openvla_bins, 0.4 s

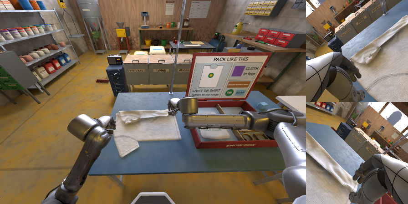R 128 66 693, 1 64 77, -23 -75 62, 30, tips 15 28 134, 25 73 135, 7 74 135, -11 75 131. L -240 170 594, 0 74 67, 3 67 -74, 30, tips 15 -28 134, 25 -73 135, 7 -73 135, -11 -74 131. Base. Head 0 42. Camera 648, 0 -74 -67

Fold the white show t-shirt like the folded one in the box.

142 149 126 104 149 156 72 128 128 128 128 128 128 128 128 128 128 128 128 128 128 128 128 128 128 74 128 128 128 128 128 128 128 128 128 128 128 128 128 128 128 128 128
